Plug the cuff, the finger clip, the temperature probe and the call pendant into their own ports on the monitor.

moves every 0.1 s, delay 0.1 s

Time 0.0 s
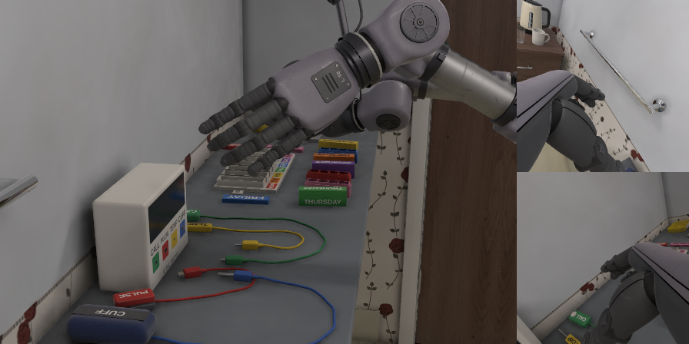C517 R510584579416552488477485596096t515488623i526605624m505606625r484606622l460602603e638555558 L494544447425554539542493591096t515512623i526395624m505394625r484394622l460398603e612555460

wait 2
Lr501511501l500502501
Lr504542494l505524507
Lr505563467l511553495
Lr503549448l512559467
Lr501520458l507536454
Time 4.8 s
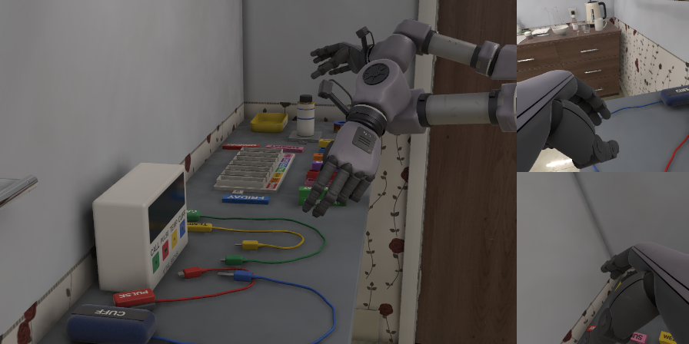C517 R537567688411541520511477597096t515488623i526605624m505606625r484606622l460602603e653556623 L520589506450587500508505600030t515476624i522431626m505431625r489460566l473462560e621543496

B516451466
B513460471
B511469477
B508478484
B504488492
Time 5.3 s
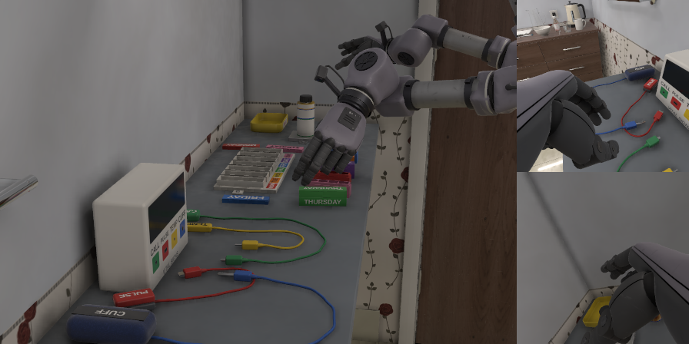C517 R555567719414542529521477595096t515488623i526605624m505606625r484606622l460602603e665556643 L519589540450587505518505598030t515476624i522431626m505431625r489460566l473462560e617543521

hold
hold
hold
hold
hold
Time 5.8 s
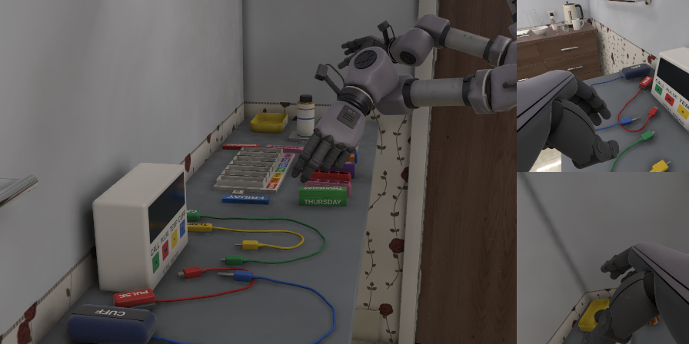C517 R557567721414542530522477595096t515488623i526605624m505606625r484606622l460602603e666556646 L519589542450586505519505598030t515476624i522431626m505431625r489460566l473462560e617543524

hold
L495508493
L489518486500501499500
L483525479
L480530476499502498500
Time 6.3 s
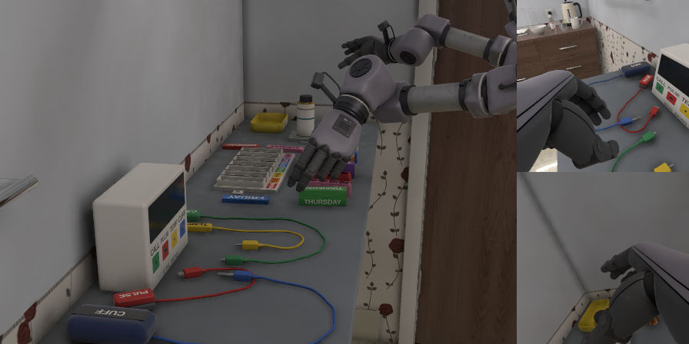C517 R557567721414542530522477595096t515488623i526605624m505606625r484606622l460602603e666556646 L515595538451587506520505598030t515476624i522431626m505431625r489460566l473462560e612542517

L479533474499502498500
L479534472499502498500
L480532474500501498500
L482529477500501498500
L485524481500501499500
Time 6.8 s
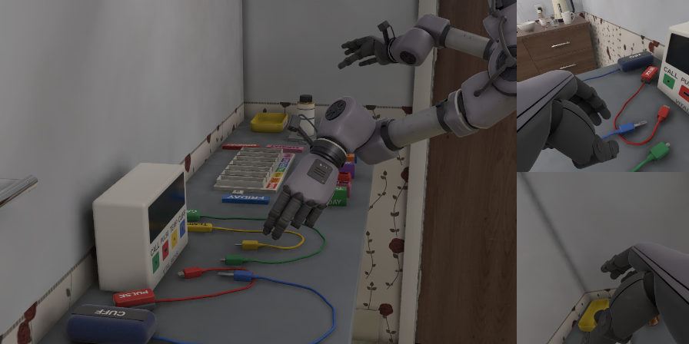C517 R557567721414542530522477595096t515488623i526605624m505606625r484606622l460602603e666556646 L505612524454589507523505597030t515476624i522431626m505431625r489460566l473462560e598540510

L488519485500501499500
L493511491
hold
hold
hold
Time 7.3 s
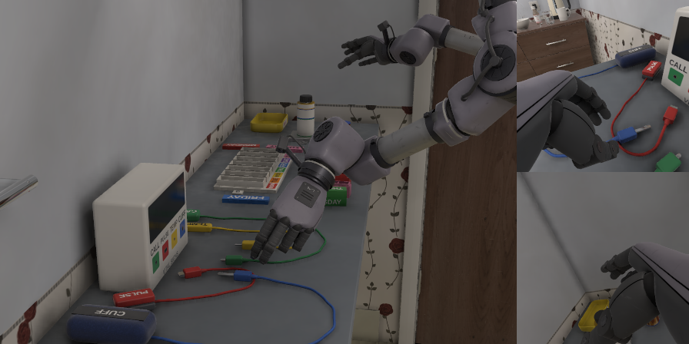C517 R557567721414542530522477595096t515488623i526605624m505606625r484606622l460602603e666556646 L501617520455589507524505597030t515476624i522431626m505431625r489460566l473462560e595541510

L492502501498500494500t500499500i500502500m500502500
L484505501496499488500t500496499i500503499
L479505502496499486500t501482495i499510497m500508497r500500498l500500498
L480505502496499486500t500499500i500501500m500501500r500500499l500501500
L483507501497499486500t501492498i500504499m500505498r500500499l500500499
